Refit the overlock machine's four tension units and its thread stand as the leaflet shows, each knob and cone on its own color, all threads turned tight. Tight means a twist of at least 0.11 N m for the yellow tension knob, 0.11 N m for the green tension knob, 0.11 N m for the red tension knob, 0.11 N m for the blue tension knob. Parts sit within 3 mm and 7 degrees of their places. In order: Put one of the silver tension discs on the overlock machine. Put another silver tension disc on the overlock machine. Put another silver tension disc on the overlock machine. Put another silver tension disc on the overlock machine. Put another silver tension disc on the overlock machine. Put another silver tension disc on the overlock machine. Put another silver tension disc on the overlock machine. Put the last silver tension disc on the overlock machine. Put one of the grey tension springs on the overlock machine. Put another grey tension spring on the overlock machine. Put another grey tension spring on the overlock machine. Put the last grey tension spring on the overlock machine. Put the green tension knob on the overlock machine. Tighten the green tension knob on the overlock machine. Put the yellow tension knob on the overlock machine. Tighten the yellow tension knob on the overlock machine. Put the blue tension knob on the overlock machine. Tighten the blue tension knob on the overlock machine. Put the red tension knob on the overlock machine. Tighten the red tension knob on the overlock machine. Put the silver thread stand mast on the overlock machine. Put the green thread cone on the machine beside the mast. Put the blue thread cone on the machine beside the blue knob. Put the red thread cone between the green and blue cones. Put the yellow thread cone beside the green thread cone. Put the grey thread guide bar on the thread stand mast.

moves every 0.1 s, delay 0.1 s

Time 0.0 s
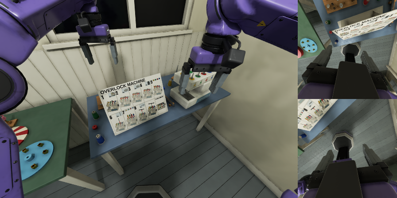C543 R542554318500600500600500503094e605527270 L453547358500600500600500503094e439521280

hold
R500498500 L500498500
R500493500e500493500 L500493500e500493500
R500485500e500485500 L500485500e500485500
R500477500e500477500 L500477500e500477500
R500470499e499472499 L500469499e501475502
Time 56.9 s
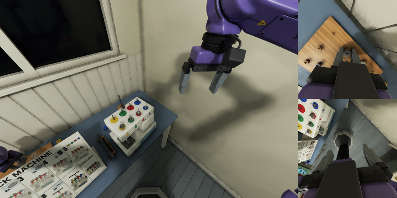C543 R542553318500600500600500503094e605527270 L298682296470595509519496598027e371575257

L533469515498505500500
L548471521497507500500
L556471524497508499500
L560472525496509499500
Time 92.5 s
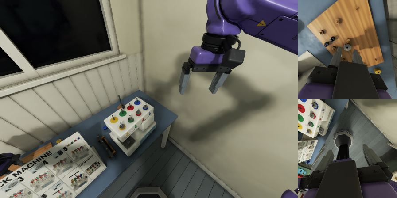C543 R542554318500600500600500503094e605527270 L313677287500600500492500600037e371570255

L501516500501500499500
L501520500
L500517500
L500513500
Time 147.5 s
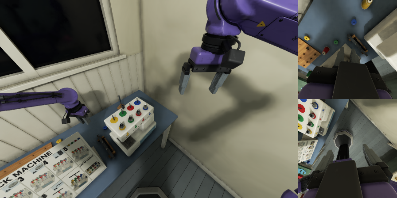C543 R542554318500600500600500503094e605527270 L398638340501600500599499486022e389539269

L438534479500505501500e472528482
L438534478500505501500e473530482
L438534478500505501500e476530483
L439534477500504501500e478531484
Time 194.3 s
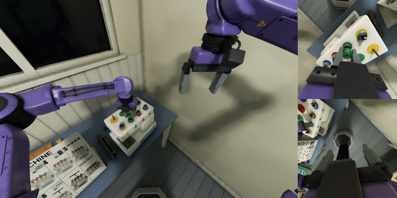C543 R542554318500600500600500503094e605527271 L474619341500600500404500527028e404557295

L500500502500564500500
L500500501500558500500
L500500501500549500500
L500500501500541500500
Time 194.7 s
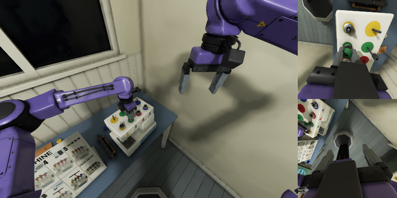C543 R542554318500600500600500503094e605527271 L474619341500600500445500584028e403563296

L501500501500533500500e499513502
L501500501500526500500
L501500501500517500500
hold
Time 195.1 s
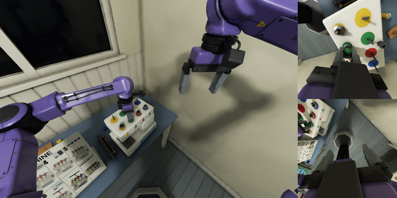C543 R542554318500600500600500503094e605527271 L474619341500600500479500598028e403567297

hold
hold
hold
L501500501500501500514
hold
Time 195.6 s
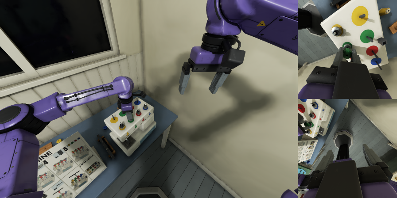C543 R542554318500600500600500503094e605527271 L474619341500600500483500599028e403567297

hold
hold
L500500499500488500500
L500500499500467500500
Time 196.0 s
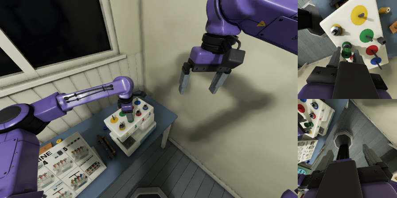C543 R542554318500600500600500503094e605527270 L474619341500600500484500599042e403567296

L500500499500446500500
L501500499500435500500e503480497
L501500500500431500500
L500500500500431500500
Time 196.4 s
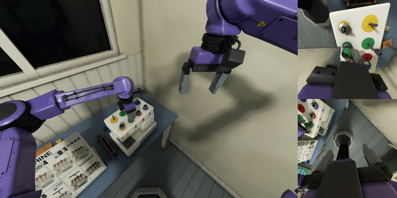C543 R542554318500600500600500503094e605527270 L474620341500600500432500574042e404560296

L500499500500430500500e505479496
L500499500500431500500
L500499500500431500500
L500500500500431500500e507478494
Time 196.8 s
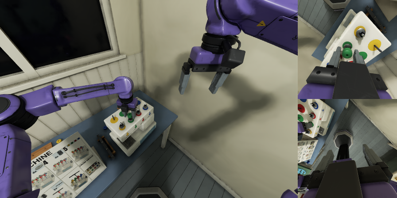C543 R542554318500600500600500503094e605527270 L474619341500600500400500503042e406553294

L500500500500430500500
L500500500500430500500
L500493500500443500500e508479493
L499481500500464500500e504482492
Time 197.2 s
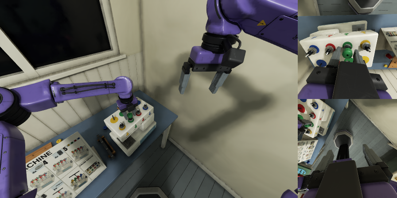C543 R542554318500600500600500503094e605527270 L474619341500600500428500430042e409545292

L492473502500482500500e497487491
L477474507500489500500e489491488
L459482512500487500500e479497485
L443492514500482500500e472502482
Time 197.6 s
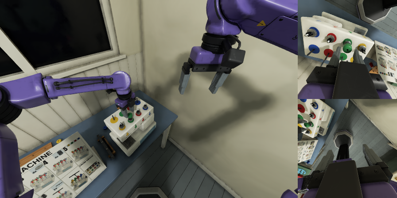C543 R541554318500600500600500503094e605527270 L470612343500600500449500414042e406542288

L434501513500479500500e468505480
L430509510500478500500e466509479
L431516506500478500500e467512479
L432522502500477501500e468515478
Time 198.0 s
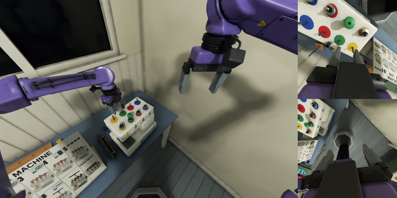C543 R542554318500600500600500503094e605527270 L449612347501600500470500405042e395544281

L434527498500477501500e469517478
L435530496500477501500e471519478
L436533494500478500500
L437535493500478500500
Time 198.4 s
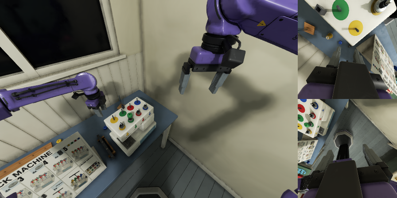C543 R542554318500600500600500503094e605527270 L427621346501600500496500400042e385550273

L438536492500478501500
L439536492500478501500
L440537491500478501500e482523481
L440537491500478500500e484522482
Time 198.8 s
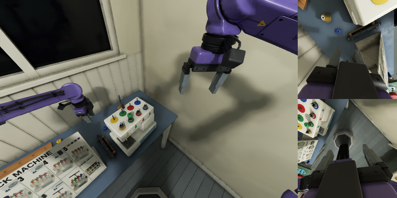C543 R542554318500600500600500503094e605527270 L406633344501600500522500402042e378557266

L440538491500478500500e486523484
L439538491500478500500e489520487
L439538491500478501500e492518491
L439537491500478501500e494517494
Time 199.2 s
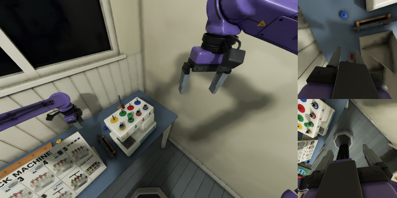C543 R542554318500600500600500503094e605527270 L386646341501600500546500411042e374564262

L439537491500478501500
L439537491500478501500
L439537491500478501500
L439536492500478500500
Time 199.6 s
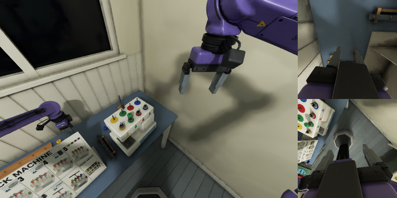C543 R542554318500600500600500503094e605527270 L366658338501600500567499426042e373569262

L439535492501478500500
L439535492501477501500
L444533493501479501500
L454530495501483501500
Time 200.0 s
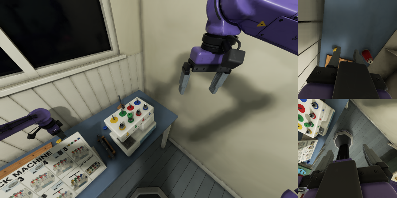C543 R542554318500600500600500503094e605527270 L346670334501600500584499445042e376576268

L469522497501489501500
hold
L495504501
hold
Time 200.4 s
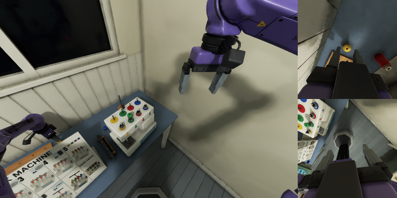C543 R542554318500600500600500503094e605527270 L336677333500600500590500457042e378582273

L500500500500500500500
hold
hold
L501510499
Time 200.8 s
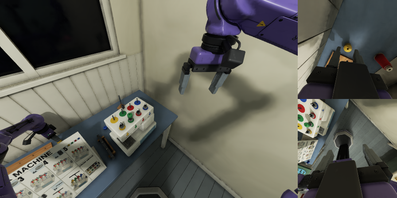C543 R542554318500600500600500503094e605527270 L335677333500600500590500457042e378583273

L502518498
L502523498
L501521499
L500516500
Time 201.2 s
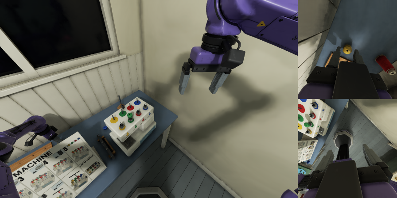C543 R542554318500600500600500503094e605527270 L336683333500600500590500457042e380587275

L500512500
L500507500
hold
hold
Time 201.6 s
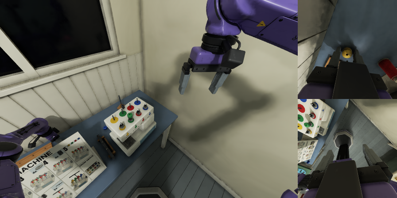C543 R542554318500600500600500503094e605527270 L336687333500600500590500457042e381590276

L500500500500500500460
L500500500500500500460
L500500500500500500470
hold
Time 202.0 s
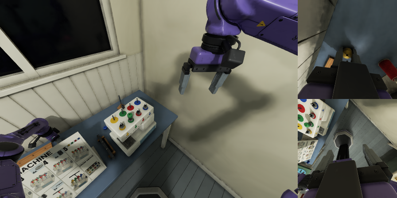C543 R542554318500600500600500503094e605527270 L336687333500600500590500457028e382590276

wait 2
L501488500
L503476501500498500500
L516465503500494500500e484463481
Re499500500 L532462505500488500500e484461478
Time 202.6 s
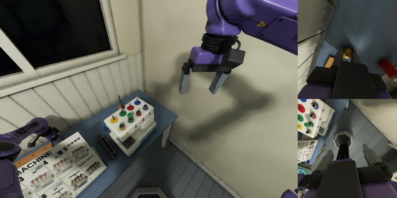C543 R542554318500600500600500503094e605527270 L336683333500600500591500458028e379584273

L547462507500484500500
L555462509499481500500
L558462510499480499500
L559462510499479499500
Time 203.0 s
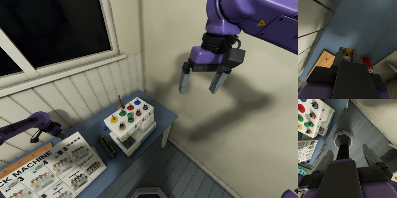C543 R542554318500600500600500503094e605527270 L351670336499600501597501474028e375571267

L558462510500479499500e501472493
L558462509499479499500e503475496
L558461509499479499500
L558461509499479499500
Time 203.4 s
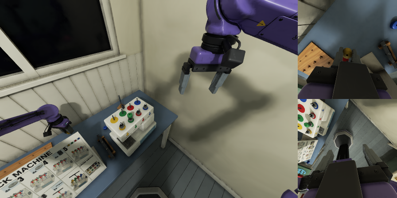C543 R542554318500600500600500503094e605527270 L370657339500600501600500498028e376562265

L557460510500479500500
L557459510500479500500
L556458510500480500500e518469510
L556458509499480499500e520470511
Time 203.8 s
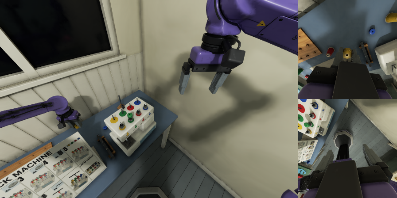C543 R542554318500600500600500503094e605527270 L388644342499600501598500522028e381551267

L555458509499480499500e523470511
L555458508499480499500e526469512
L556458507500480500500e529468510
L557459505500480500500
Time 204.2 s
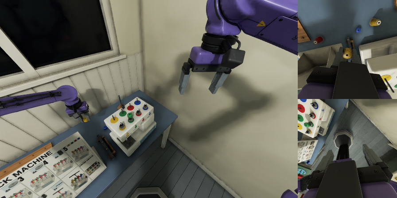C543 R542554318500600500600500503094e605527270 L407630345500600500590500544028e389541271

L558460502500480500500
L559463498500479499500
L561468493500479499500e534471502
L562473488500479499500e533473500
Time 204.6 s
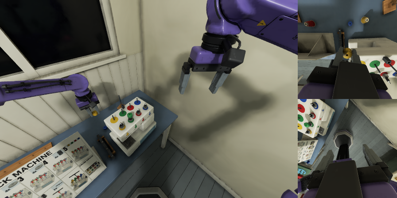C543 R542554318500600500600500503094e605527270 L426617346499600500577500564028e400530272

L562481481500479499500e533475498
L562487475500479499500e534475495
L561496469500480499500e535477493
L558502466499481500500e534479493
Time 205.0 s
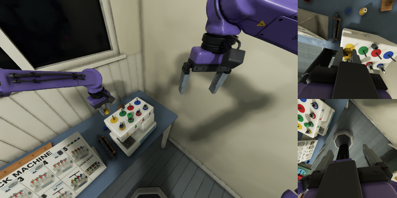C543 R542554318500600500600500503094e605527270 L447611340500600501559500581028e412521271

L547509468499485500500
L535511475499488500500
L520510484500493499500
hold
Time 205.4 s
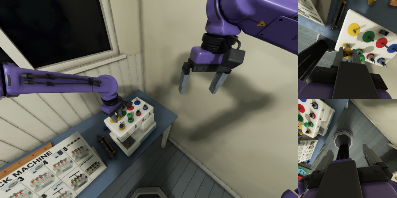C543 R541554318500600500600500503094e604527270 L462613330499600500544500590028e421517270

hold
hold
hold
hold
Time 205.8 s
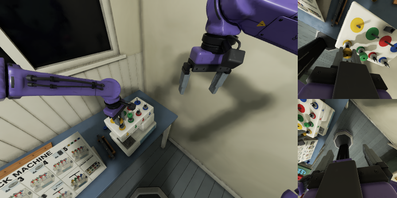C543 R542554318500600500600500503094e605527270 L463614329500600500543500590028e421517270

L501503500
L501505500
L500508500
L500508500
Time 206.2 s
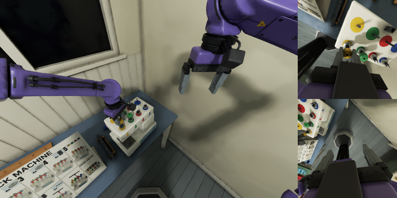C543 R542554318500600500600500503094e605527270 L463616329500600500543500590028e421517270

L500508500
L500507500500504500500
L500508500500523500500e487510508
L500508500499546500500e475517512
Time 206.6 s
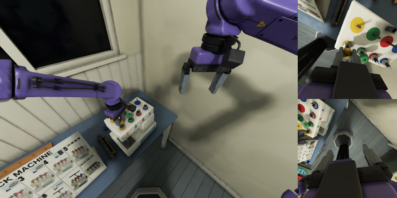C543 R542554318500600500600500503094e605527271 L463618329500600500548500588028e421518272

L501503500500563500500e467522513
L501501500500570499500
L501501500500572500500e468527513
L501501500499572500500
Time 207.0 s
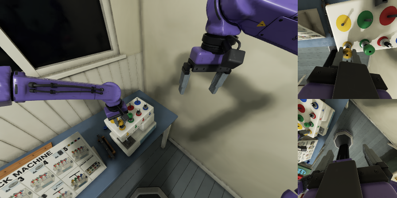C543 R542554318500600500600500503094e605527270 L463618329500600500595500532028e411525276

L501501500500573500500e472529512
L501501500500573500500
L500501500500573500500e478529511
L500501500500572500500
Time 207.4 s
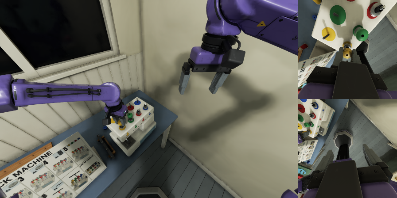C543 R542554318500600500600500503094e605527270 L464618329500600500587500451028e402534279

L500501500500572500500e483529509
L500501500500572500500
L500501500500573500500e487527508
L500501500500573500500
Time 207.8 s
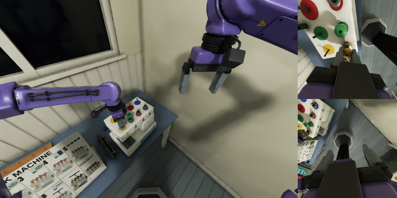C543 R542554318500600500600500503094e605527270 L464618329500600500524500403028e397543282

L500501500500573501500e490525508
L500501501500572501500
L500501501500572500500
L500501501500572500500e493523506
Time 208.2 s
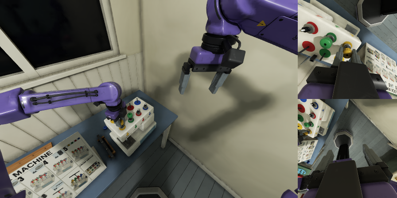C543 R542554318500600500600500503094e605527270 L464618329500600500444500417028e394550284

L500501501500573500500
L500501501500573500500
L500501501501573500500e495522504
L500501501501573500500
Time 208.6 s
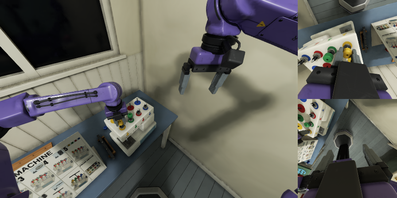C543 R542554318500600500600500503094e605527271 L464618329500600500401500485028e392557286

L500501501500573500500
L500500501500572500500e497522504
L500500501500572500500
L500500501500572500500
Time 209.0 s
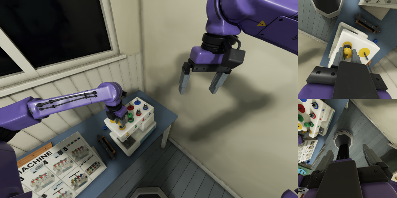C543 R542554318500600500600500503094e605527270 L463618329500600500422500563028e391564287

L501500501501573500500
L501500501500569500500e499519503
L501500501500550500500
hold
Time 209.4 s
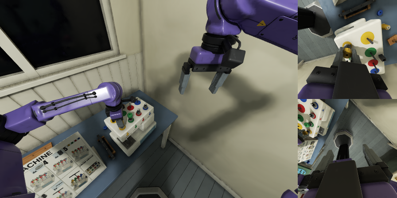C543 R542554318500600500600500503094e605527270 L463618329500600500488500599028e391570288

hold
hold
hold
L501500501500500500512
hold
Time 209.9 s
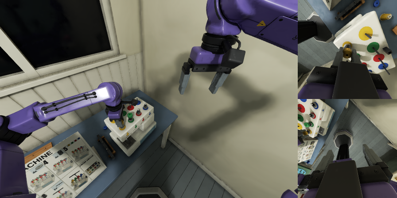C543 R542554318500600500600500503094e605527270 L463618329500600500496500600028e391571288

hold
L500500500
L499500499500496499500
L499500499500478500500
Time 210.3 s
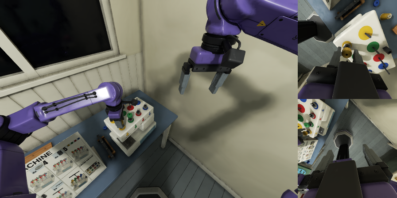C543 R542554318500600500600500503094e605527270 L463618329500600500496500600040e391571288

L500500500500456500500e498489497
L501500500500439500500
L501500500500431500500
L500499500500430500500e500482496
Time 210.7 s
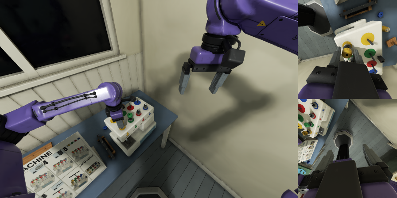C543 R542554318500600500600500503094e605527270 L463618329500600500450500587040e391566287

L500499500500429500500
L500499500500430500500
L500500500500429500500e503482497
L500500500500430500500
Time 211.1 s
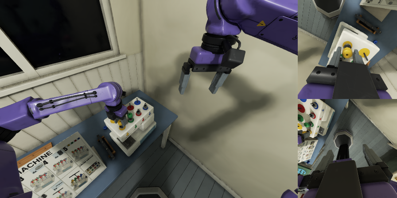C543 R542554318500600500600500503094e605527270 L464618329500600500403500523040e392559286

L500500500500429500500
L500500500500430500500e505480496
L500499499500430500500
L500499499500430500500e507481496
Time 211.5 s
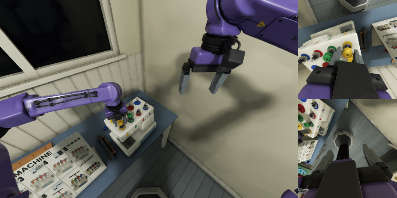C543 R542554318500600500600500503094e605527270 L463619329500600500416500445040e393553284

L500499500500429500500
L500500500500429500500e508480495
L500500500500429500500
L500500500499430500500e511478495
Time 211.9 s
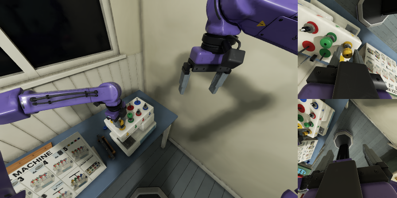C543 R542554318500600500600500503094e605527270 L463618329500600500482500402040e395546282

L500499500499430500500
L500499500500430500500e513477494
L500500500500430500500
L500500500500430500500
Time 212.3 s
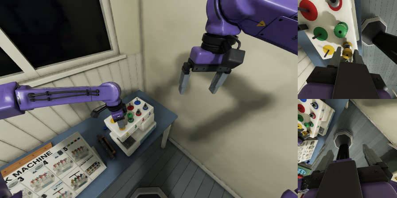C543 R542554318500600500600500503094e605527270 L463618329500600500559500419040e400538280

L500500500500430500500e518475491
L500499500500429500500
L500499500500429500500e522476490
L500499500500430500500
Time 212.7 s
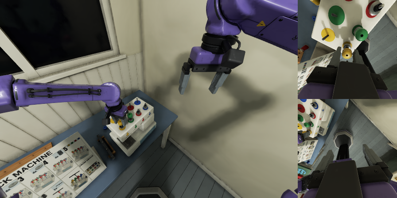C543 R542554318500600500600500503094e605527270 L464618329500600500599500487040e406529277

L500500500500430500500e527475489
L500500500500430500500
L500500500500430500500e532477489
L500500500500430500500
